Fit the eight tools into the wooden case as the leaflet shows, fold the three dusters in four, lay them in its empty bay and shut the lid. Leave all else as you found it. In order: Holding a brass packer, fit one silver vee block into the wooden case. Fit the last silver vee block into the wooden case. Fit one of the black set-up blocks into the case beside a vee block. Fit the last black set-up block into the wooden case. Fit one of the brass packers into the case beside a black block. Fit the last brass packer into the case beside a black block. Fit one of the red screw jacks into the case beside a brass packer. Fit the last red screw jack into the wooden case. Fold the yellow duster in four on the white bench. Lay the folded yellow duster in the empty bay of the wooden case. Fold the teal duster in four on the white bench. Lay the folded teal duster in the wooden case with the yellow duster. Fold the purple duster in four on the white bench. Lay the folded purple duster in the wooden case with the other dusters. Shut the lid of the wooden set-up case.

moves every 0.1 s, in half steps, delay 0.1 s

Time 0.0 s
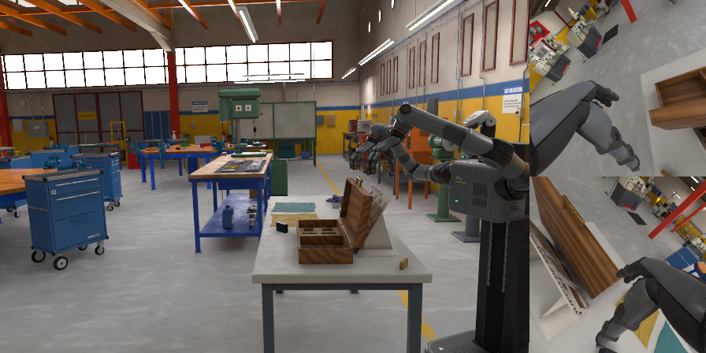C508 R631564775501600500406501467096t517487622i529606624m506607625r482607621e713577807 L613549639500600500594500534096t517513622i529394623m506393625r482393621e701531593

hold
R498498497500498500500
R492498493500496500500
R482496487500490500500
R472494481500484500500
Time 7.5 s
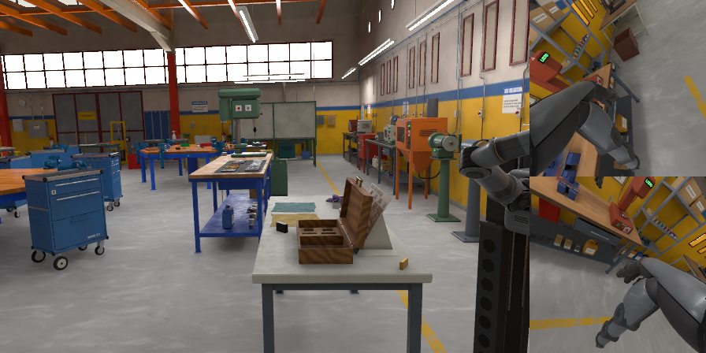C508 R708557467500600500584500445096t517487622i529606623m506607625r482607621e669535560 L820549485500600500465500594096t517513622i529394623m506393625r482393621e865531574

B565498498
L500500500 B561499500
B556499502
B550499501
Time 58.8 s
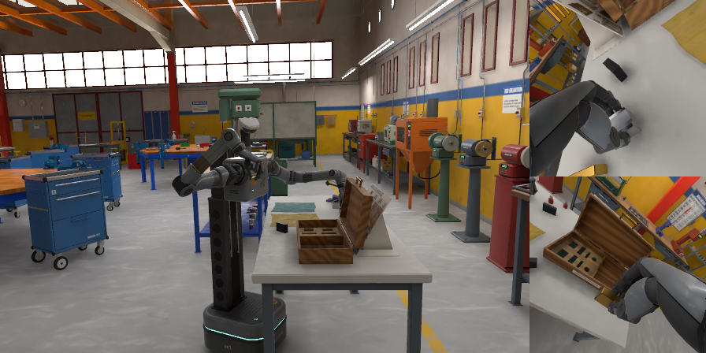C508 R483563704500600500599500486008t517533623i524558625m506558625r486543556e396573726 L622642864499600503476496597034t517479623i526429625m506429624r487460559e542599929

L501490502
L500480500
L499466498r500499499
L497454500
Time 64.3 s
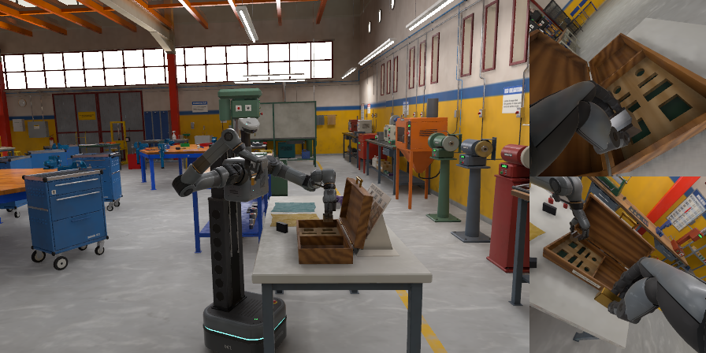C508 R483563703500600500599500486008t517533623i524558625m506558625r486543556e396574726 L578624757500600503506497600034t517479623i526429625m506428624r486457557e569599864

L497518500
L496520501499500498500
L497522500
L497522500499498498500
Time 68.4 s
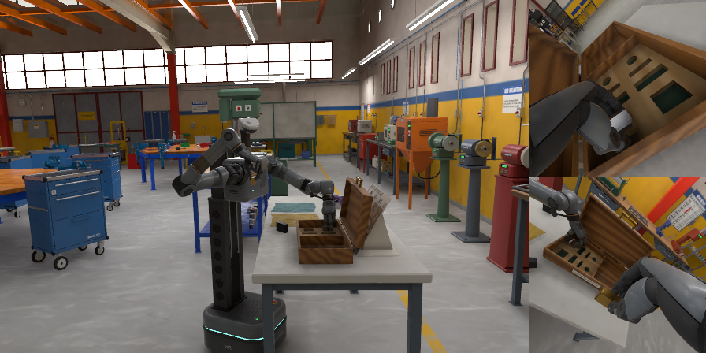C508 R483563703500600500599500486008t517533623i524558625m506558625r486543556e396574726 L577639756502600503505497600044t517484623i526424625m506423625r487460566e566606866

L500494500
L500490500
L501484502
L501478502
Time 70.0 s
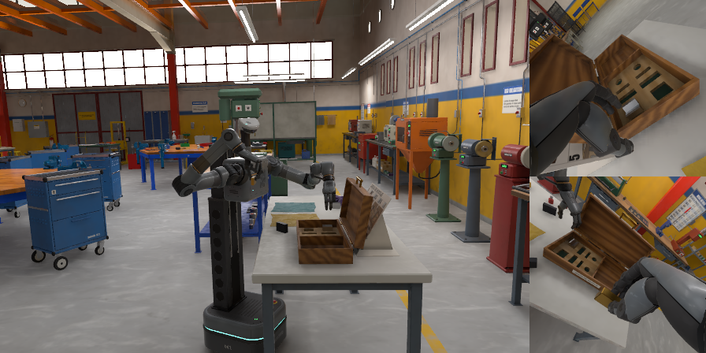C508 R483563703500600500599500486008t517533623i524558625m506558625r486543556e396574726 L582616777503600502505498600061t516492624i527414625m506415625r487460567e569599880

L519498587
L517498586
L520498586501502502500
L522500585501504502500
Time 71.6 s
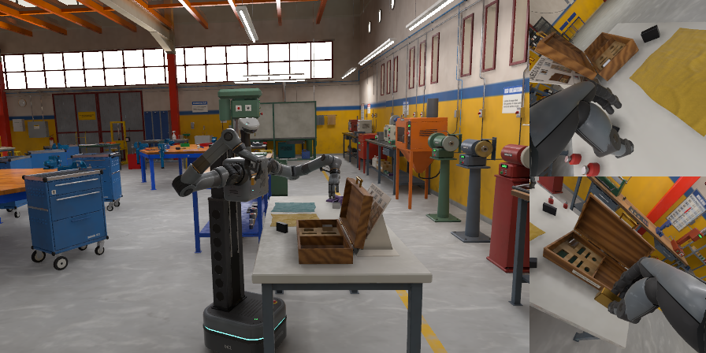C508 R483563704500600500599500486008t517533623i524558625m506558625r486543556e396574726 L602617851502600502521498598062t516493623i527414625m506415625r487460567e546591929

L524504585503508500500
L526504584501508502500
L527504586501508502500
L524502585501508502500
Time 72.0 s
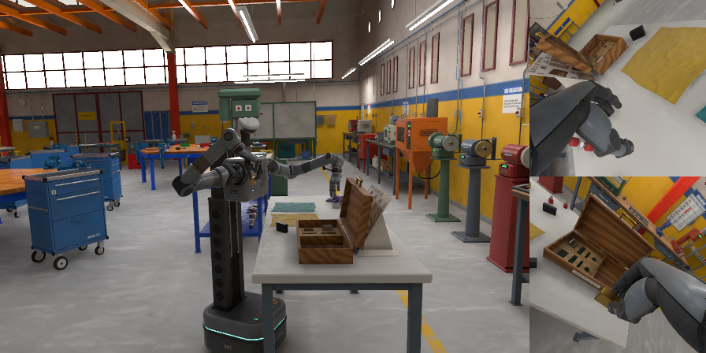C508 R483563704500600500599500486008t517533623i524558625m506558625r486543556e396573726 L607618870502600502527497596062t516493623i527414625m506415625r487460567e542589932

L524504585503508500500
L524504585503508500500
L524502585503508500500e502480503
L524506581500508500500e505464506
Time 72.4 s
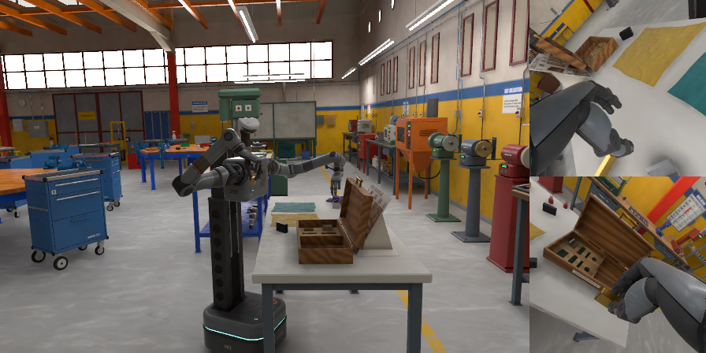C508 R483563704500600500599500486008t517533623i524558625m506558625r486543556e396573726 L613619888501600503533497594062t516493623i527414625m506415625r487460567e541588933

L522510572500506500500e505470503
L517518560503504500500e509484498
L513524546503504500500
L509528531
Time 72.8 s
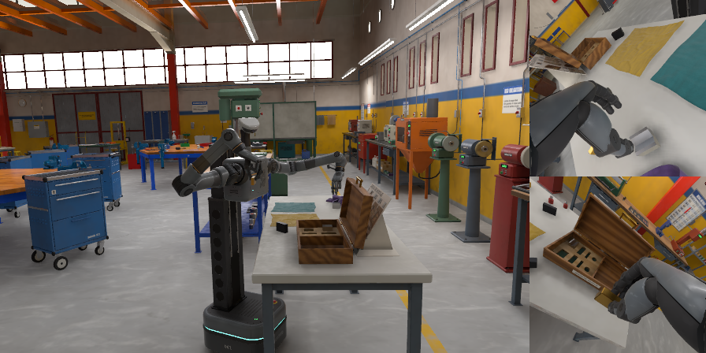C508 R483563704500600500599500486008t517533623i524558625m506558625r486543556e396573726 L617622903501600503537497593062t516493623i527414625m506415625r487460567e543583934

L505528516
L502524506
L500518500
L500512500
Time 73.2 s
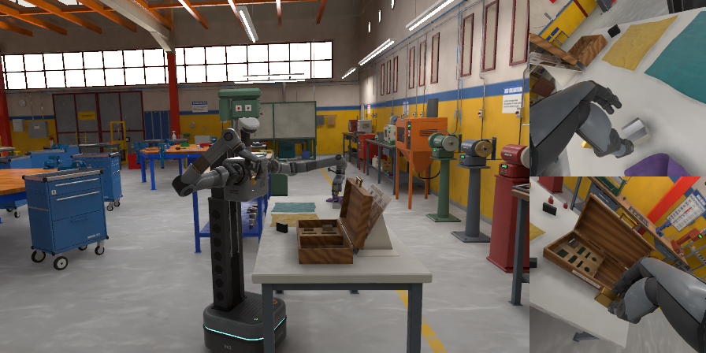C508 R483563704500600500599500486008t517533623i524558625m506558625r486543556e396573726 L618628906501600503538497592062t516493623i527414625m506415625r487460567e543585933

hold
hold
hold
L498504501t500499500i500499500
L498508501500502500500t501491500i500503500m500504499r500500499
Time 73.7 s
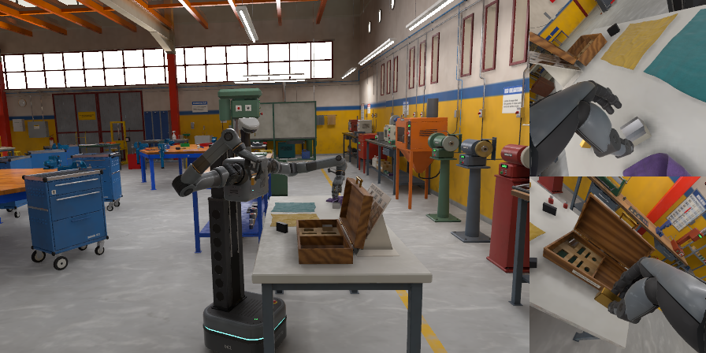C508 R483563704500600500599500486008t517533623i524558625m506558625r486543556e396573726 L618628906501600503538496592062t516492623i527414625m506415625r487460567e543585933

L500516500t500497500i500501500m500502500r500501500
L501524502t500495500i500502500m500503500r500501500
L501532502t500502500i500502500m500501500r500500501
L501536502
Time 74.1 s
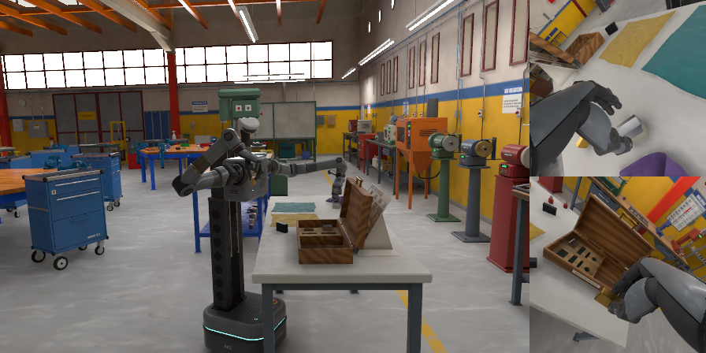C508 R483563704500600500599500486008t517533623i524558625m506558625r486543556e396573726 L618632906501600503539496592054t517487624i527416625m506417625r487460567e543586932

L501534502
L500532500t500501500
L500526500
L500520500
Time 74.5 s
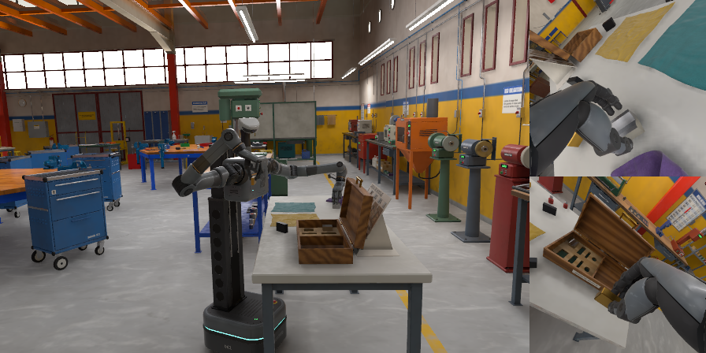C508 R483563704500600500599500486008t517533623i524558625m506558625r486543556e396573726 L618640906501600503539497592055t517489624i527417625m506418624r487460567e543590931

L500514500
L500510500
hold
hold
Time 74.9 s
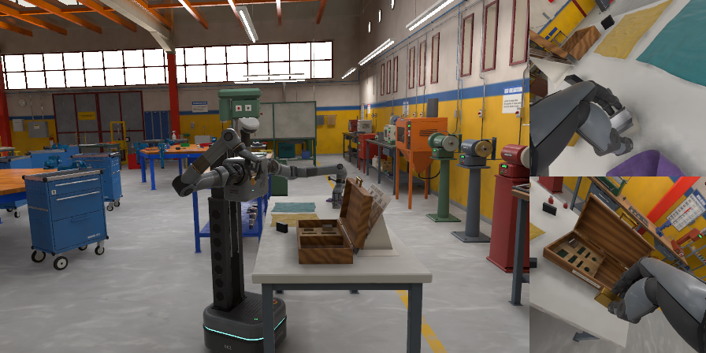C508 R483563704500600500599500486008t517533623i524558625m506558625r486543556e396573726 L618643906501600503539496592055t517489624i527417625m506418624r487460567e543591931

hold
Lt500495500i500504500m500505500
hold
Lt500495500i500505500m500505500
Lt500496500i500505500m500505500
Lt500496500i499506500m500505500
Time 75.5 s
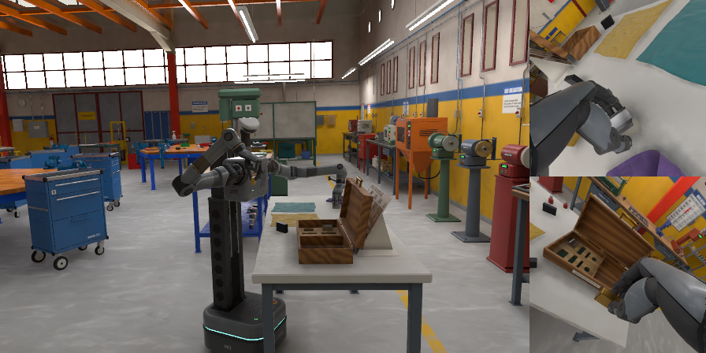C508 R483563704500600500599500486008t517533623i524558625m506558625r486543556e396573726 L618642906501600503539496592046t517485624i526421625m506423624r487460567e544591931

Lt500496500i499506500m500505500
Lt500496500i499506500m500505500
Lt500496500i500502500m500499500
Lt501489498i500506498m500505498r500500498
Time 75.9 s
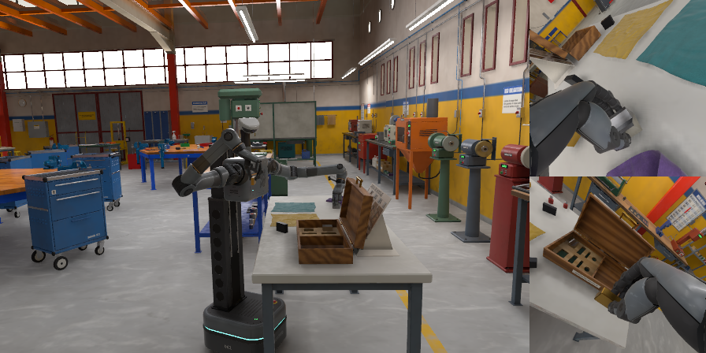C508 R483563703500600500599500486008t517533623i524558625m506558625r486543556e396573726 L618642906501600503539496592038t517481624i526428625m506427625r487460567e544591931

Lt502477494i499512497m500510496r500500497
Lt503468490i499517495m500516494
Lm500515495r500500497
Lt503469490i499518495m500516495r500500497
Lr500500497
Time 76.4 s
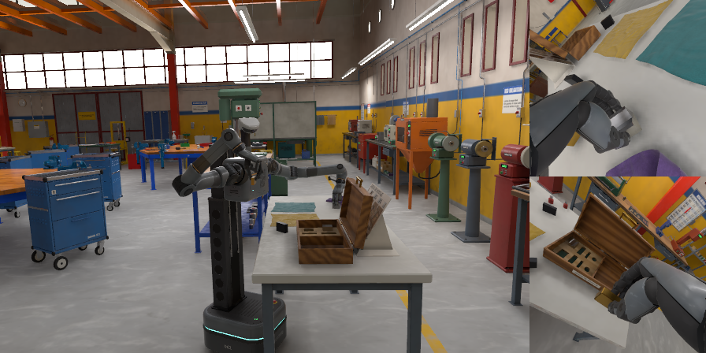C508 R483563704500600500599500486008t517533623i524558625m506558625r486543556e396573726 L618643906501600503539496592034t517479623i526428624m506428624r487460564e544591931

Lr500500497
hold
Lr500500497
hold
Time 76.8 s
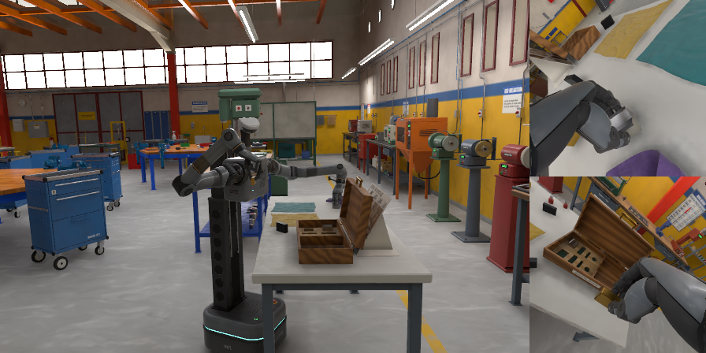C508 R483563704500600500599500486008t517533623i524558625m506558625r486543556e396573726 L618643906501600503539496592034t517479623i526428624m506428624r487460560e543591931

hold
Lr500499498
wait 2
L500494500r500498499
L500486500
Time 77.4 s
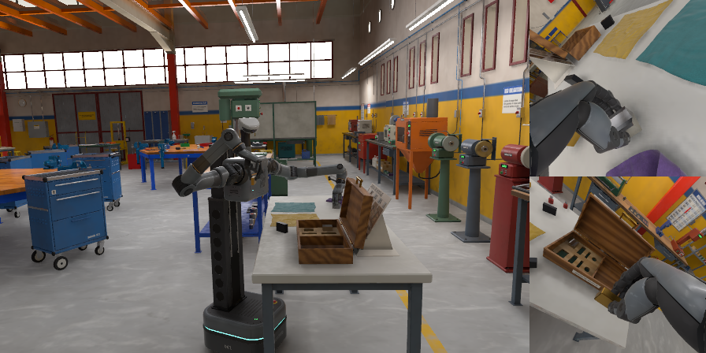C508 R483563704500600500599500486008t517533623i524558625m506558625r486543556e396573726 L618643906501600503539496592034t517479623i526428624m506428624r487459557e543591931

L500472500
L499460498
L499444498
L499436498
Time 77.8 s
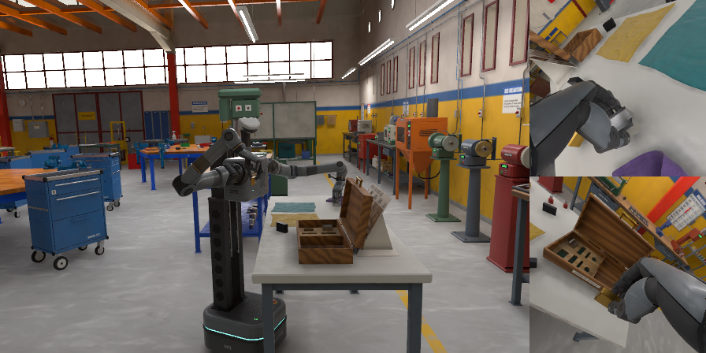C508 R483563704500600500599500486008t517533623i524558625m506558625r486543556e396573726 L618637906501600503539496592034t517479623i526428624m506428624r486457556e543589931

L496434495
L494442489e496474508
L486450476500498500500e493478511
L480458462500496500500e489486512
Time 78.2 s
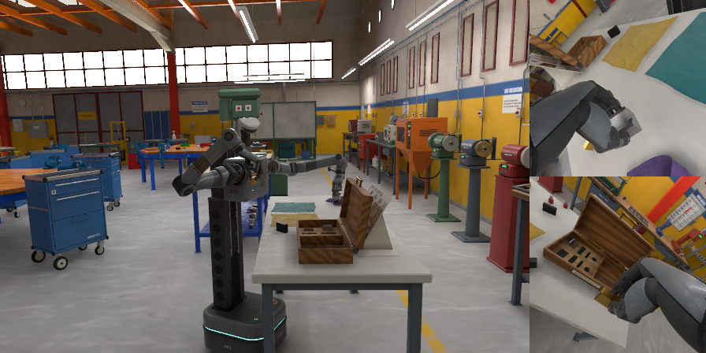C508 R483563704500600500599500486008t517533623i524558625m506558625r486543556e396573726 L617623903502600504538496592034t517479623i526428624m506428624r486457556e543583934

L472470446500496500500e480496513
L466480432499494498500e480500513
L460488424498492501500e482502512
L459490420498492501500
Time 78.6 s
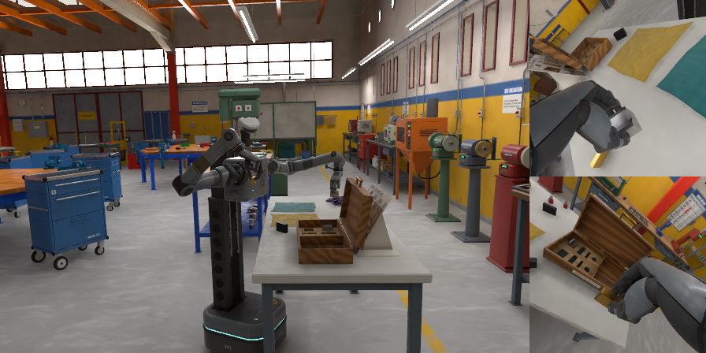C508 R483563704500600500599500486008t517533623i524558625m506558625r486543556e396573726 L611619892502600504535496594034t517479623i526428624m506428624r486457556e540583936

L458492418499494498500
L458492418499494498500
L458492418498492501500
L460492417498492501500
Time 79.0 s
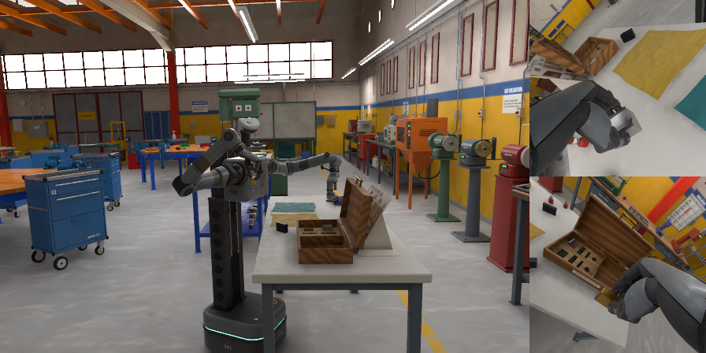C508 R483563704500600500599500486008t517533623i524558625m506558625r486543556e396573726 L603618874502600504530496595034t517479623i526428624m506428624r486457556e537584937

L460492417497492500500e503498498
L458492418497492500500e506494498
L458492418499492498500e512496493
L458492418499494498500e517492492
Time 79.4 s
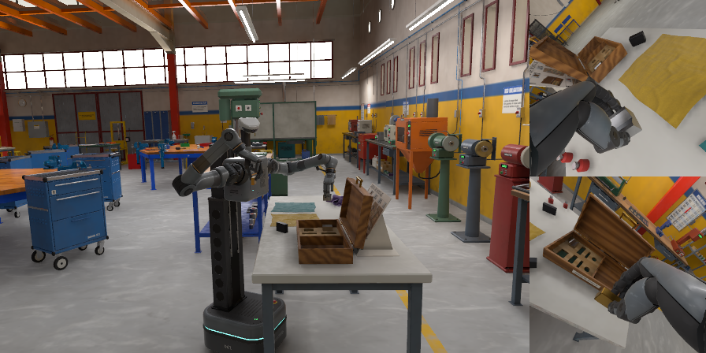C508 R483563704500600500599500486008t517533623i524558625m506558625r486543556e396573726 L594617856501600503524496597034t517479623i526428624m506428624r486457556e538584937

L460490417497494500500e523492487
L460492417498492501500
L460490417499492498500
L459490420499492498500
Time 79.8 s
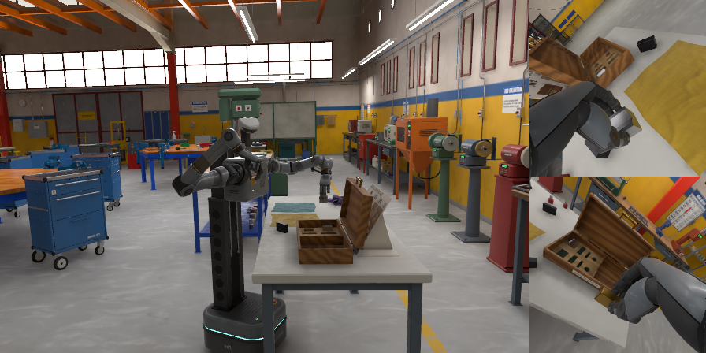C508 R483563704500600500599500486008t517533623i524558625m506558625r486543556e396573726 L585616839501600504519496598034t517479623i526428624m506428624r486457556e543583934

L458492418497492500500
L460492417497492500500
L461492419499494498500
L461490419499494498500
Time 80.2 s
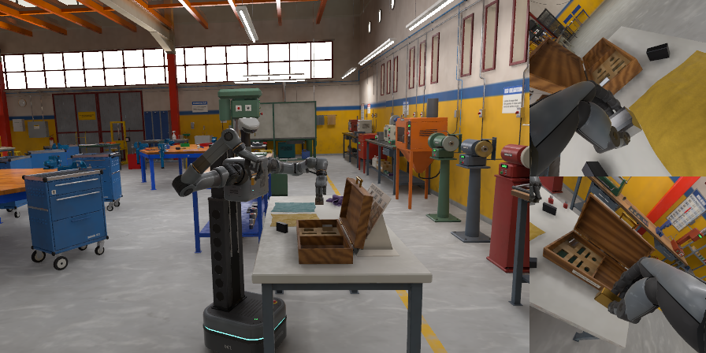C508 R483563704500600500599500486008t517533623i524558625m506558625r486543556e396573726 L576615821501600503513497599034t517479623i526428624m506428624r486457556e551584927

L460492417499492498500
L461492419497492500500
L462492420497494500500
L467494424500496500500
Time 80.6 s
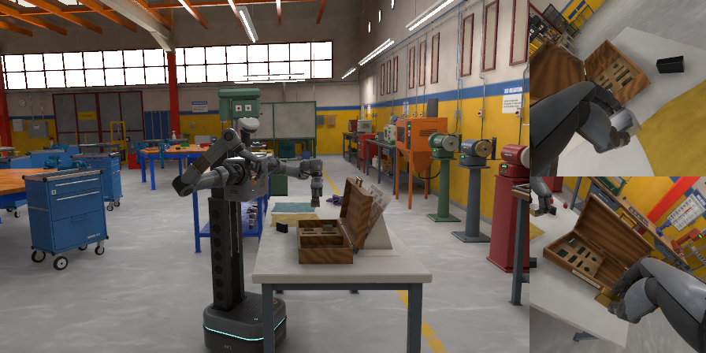C508 R483563703500600500599500486008t517533623i524558625m506558625r486543556e396573726 L567614803501600503508497600034t517479623i526428624m506428624r486457556e561589914

L471496426500496500500
L475496430
L478498433
L479498435
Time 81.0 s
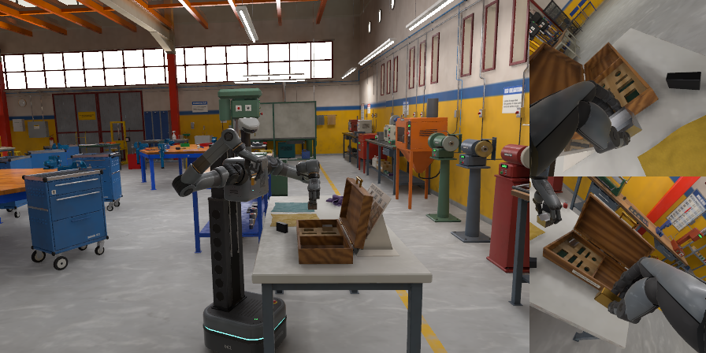C508 R483563703500600500599500486008t517533623i524558625m506558625r486543556e396573726 L561614787501600504506496600034t517479623i526428624m506428624r486457556e568593897

L480498434
L480498434
L482500435
L480500437
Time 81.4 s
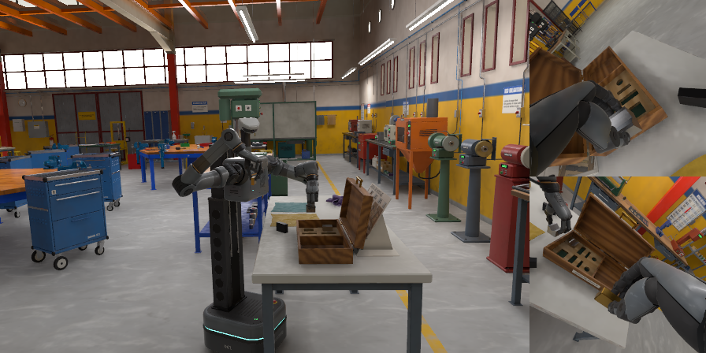C508 R483563703500600500599500486008t517533623i524558625m506558625r486543556e396573726 L557615771501600504506496600034t517479623i526428624m506428624r486457556e571594878

L482500442
L484504448
L488510459
L489516470
